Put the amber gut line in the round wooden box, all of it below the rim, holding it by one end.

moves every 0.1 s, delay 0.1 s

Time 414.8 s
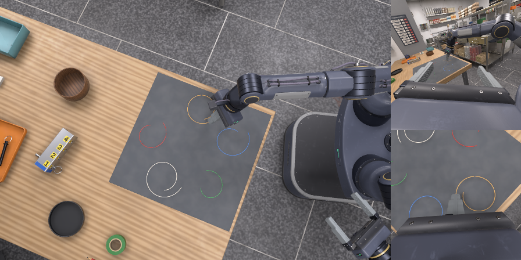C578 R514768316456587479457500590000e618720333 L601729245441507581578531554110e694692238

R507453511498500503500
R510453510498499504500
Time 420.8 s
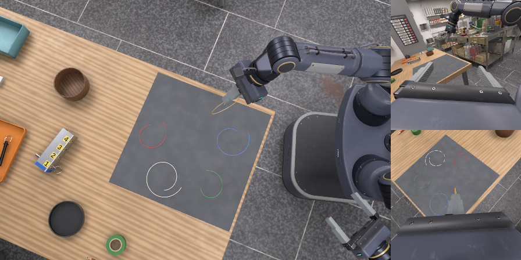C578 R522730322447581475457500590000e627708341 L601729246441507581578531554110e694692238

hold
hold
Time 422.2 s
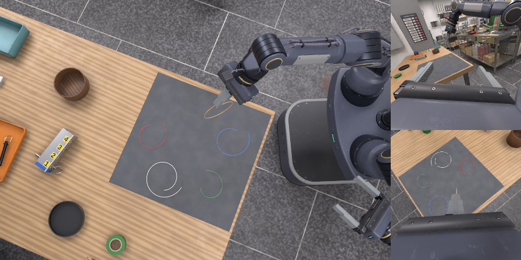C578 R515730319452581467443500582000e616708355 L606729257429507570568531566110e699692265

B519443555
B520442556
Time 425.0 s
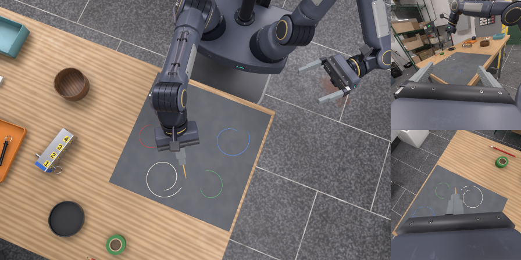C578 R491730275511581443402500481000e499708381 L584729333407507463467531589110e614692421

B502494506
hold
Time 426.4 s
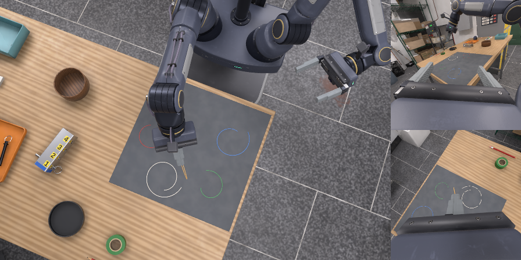C578 R489729276511581443402500481000e496706383 L583729334408507461465531589110e611692423

R460499529501510499500
R455500533502511499500
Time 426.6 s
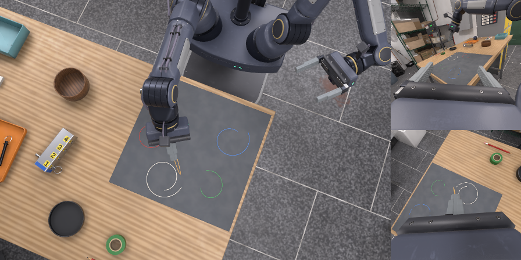C578 R481730281508582443401500487000e495700390 L583729334408507461465531589110e611692423

R452500534502511500500
R453500533502511500500
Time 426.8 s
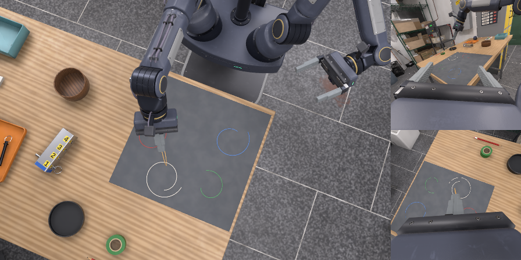C578 R473730287505582443400501493000e494699393 L583729334408507461465531589110e611692423

R454499534502512500500
R454499534502512500500
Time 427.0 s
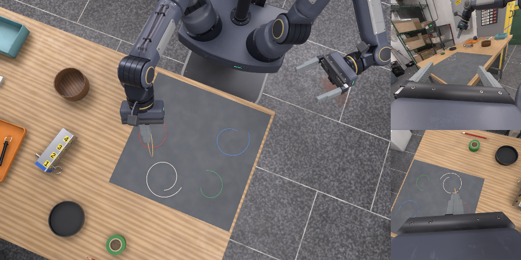C578 R461730295499583444400501504000e490695400 L583729334408507461465531589110e611692423

R452499535502511500500
R453500534502511500500
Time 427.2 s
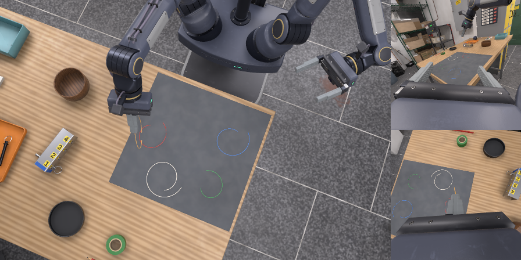C578 R451730302494584446401501512000e488693404 L583729334408507461465531589110e611692423

R454500534502512499500
R454500534502512500500
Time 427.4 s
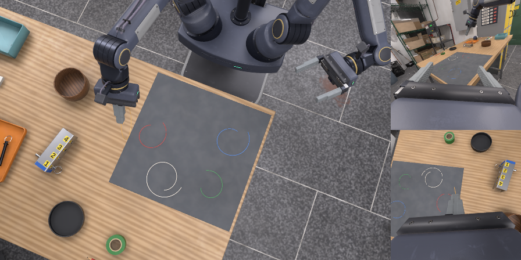C578 R443730308491584447402501518000e487692406 L583729334408507461465531589110e611692423

R454499534502511500500
R454499534502511500500e491499505
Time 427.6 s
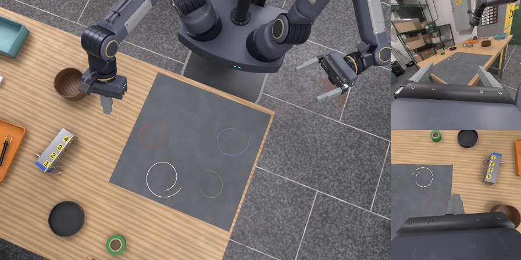C578 R433730315487585449404501527000e484692409 L583729334408507461465531589110e611692423

R453500535502511500500
R455500533502511500500
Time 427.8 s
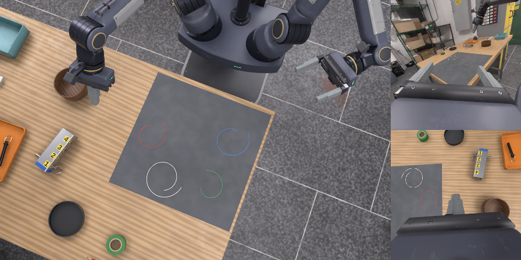C578 R421730324482586452407501537000e481691411 L583729334408507461465531589110e611691423

R457499532501511500500
R460499530501510500500
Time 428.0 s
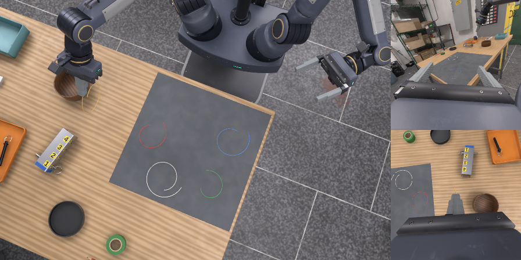C578 R413730329479586454409501542000e479692411 L583729334408507461465531589110e611691423

R464499527501509500500
R467500525502508500500
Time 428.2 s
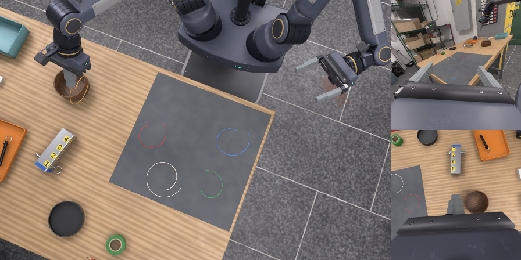C578 R405730335476587456413501549000e477692411 L583729334408507461465531589110e611691423

R472499521501507500500
R477499518501506500500
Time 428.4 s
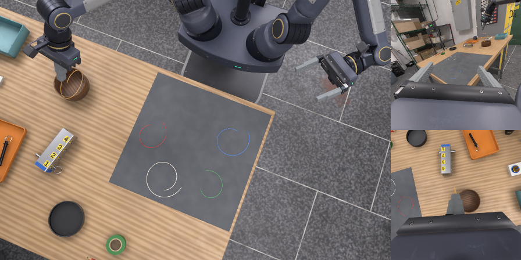C578 R396730341473588460417500555000e473693410 L583729334408507461465531589110e611691423

R484499513501504500500
R490500508500502500500
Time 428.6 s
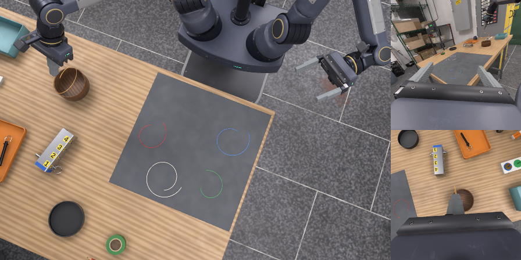C578 R392730344472588461418500558000e472694410 L583729334408507461465531589110e611691423

R495500504500501500500
R499499502
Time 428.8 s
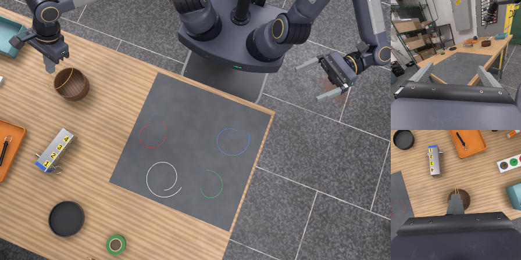C578 R389730346472588461420500559000e471694410 L583729334408507461465531589110e611691423

hold
hold
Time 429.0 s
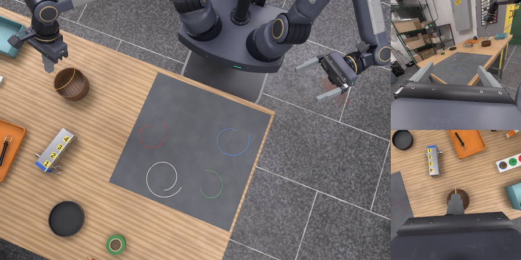C578 R389730346472588462420500560000e471694409 L583729334408507461465531589110e611691423

hold
hold
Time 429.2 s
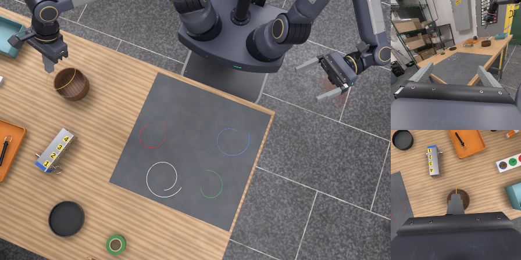C578 R389730346472588462420500560000e471694409 L583729334408507461465531589110e611691423

R501500501
hold
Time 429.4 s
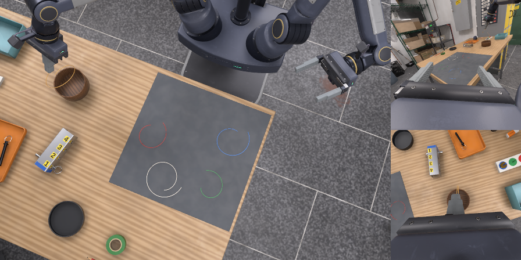C578 R389730346472588462420500560000e471694409 L583729334408507461465531589110e611691423

R501499501
hold
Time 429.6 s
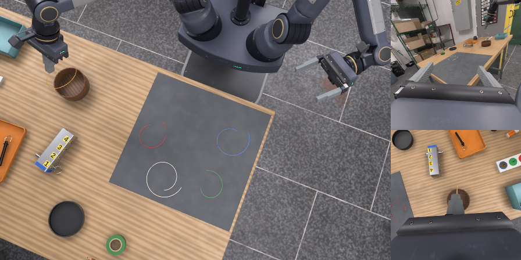C578 R390730346472588462420500560000e471694410 L583729334408507461465531589110e611691423

R501499501
hold
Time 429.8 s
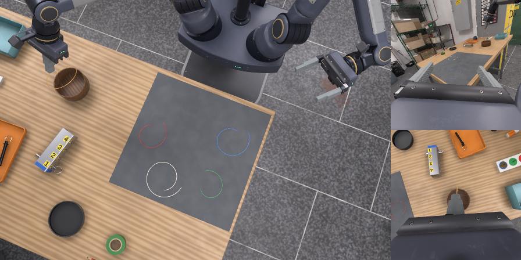C578 R390730346472588462420500560000e471694410 L583729334408507461465531589110e611691423

hold
hold
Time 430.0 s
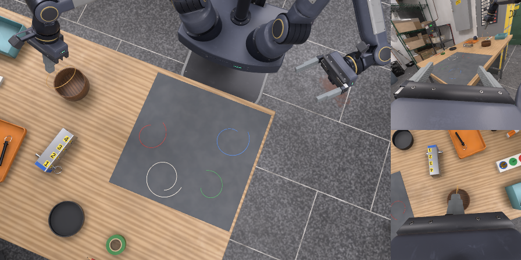C578 R390730346472588462420500560000e471694410 L583729334408507461465531589110e611691423

hold
hold
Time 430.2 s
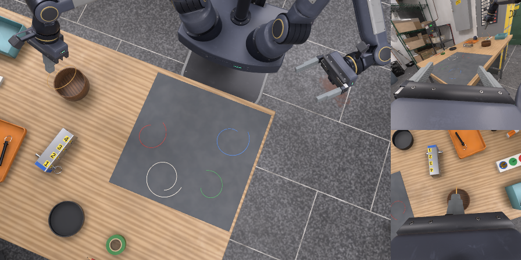C578 R390730346472588462420500560000e471694410 L583729334408507461465531589110e611691423

hold
hold
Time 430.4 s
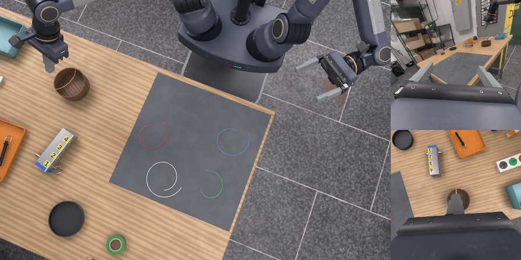C578 R390730346472588462420500560000e471694410 L583729334408507461465531589110e611691423

hold
hold
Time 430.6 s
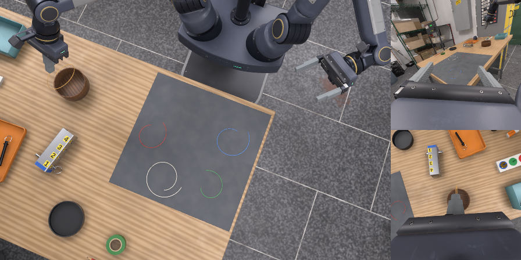C578 R390730346472588462420500560000e471694410 L583729334408507461465531589110e611691423

hold
hold
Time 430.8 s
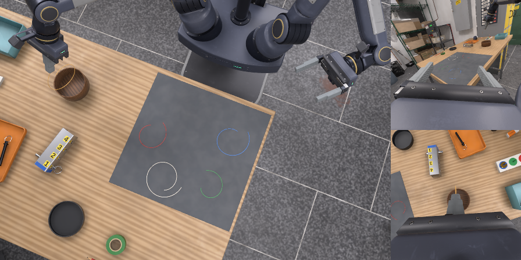C578 R390730346472588462420500560000e471694410 L583729334408507461465531589110e611691423

hold
hold
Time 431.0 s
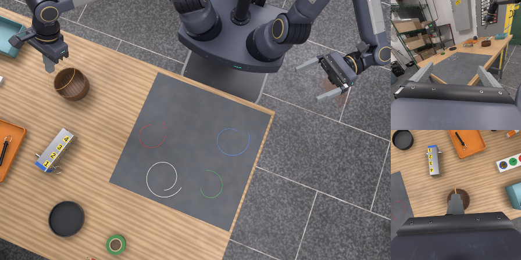C578 R390730346472588462420500560000e471694410 L583729334408507461465531589110e611691423

hold
hold
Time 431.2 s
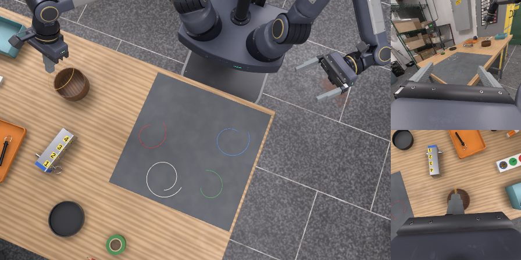C578 R390730346472588462420500560000e471694410 L583729334408507461465531589110e611691423

hold
hold
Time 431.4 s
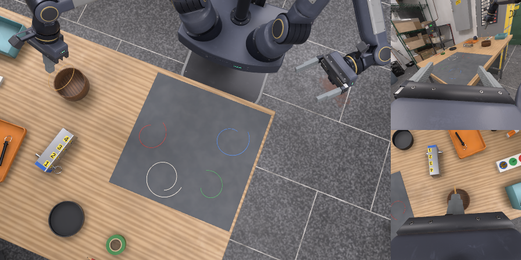C578 R390730346472588462420500560000e471694410 L583729334408507461465531589110e611691423

hold
hold
